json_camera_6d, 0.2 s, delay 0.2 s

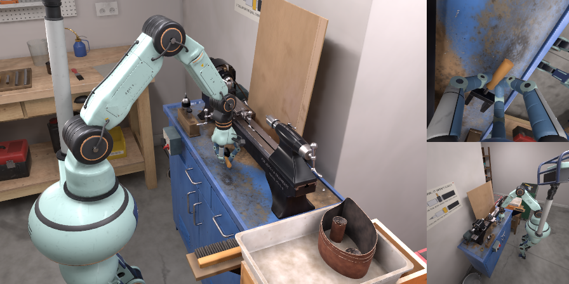R 46 69 1519, 5 85 53, -97 17 -18, 9, tips 0 -19 146, 3 8 143, -7 7 142. Base. Camera 1755, 0 -85 -52
{"arm": {"position": [0.046, 0.069, 1.519], "rotation": [0.243, 0.502, -0.830, -0.969, 0.168, -0.182], "gripper": 0.009, "thumb": [0.000, -0.019, 0.146], "index": [0.003, 0.008, 0.143], "middle": [-0.007, 0.007, 0.142]}, "base": [0.000, 0.000, 0.000]}

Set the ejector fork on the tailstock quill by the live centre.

{"arm": {"position": [0.048, 0.041, 1.497], "rotation": [0.291, 0.462, -0.838, -0.955, 0.185, -0.230], "gripper": 0.025, "thumb": [0.000, 0.012, 0.125], "index": [-0.024, -0.014, 0.113], "middle": [0.019, -0.012, 0.117]}, "base": [0.000, 0.000, 0.000]}
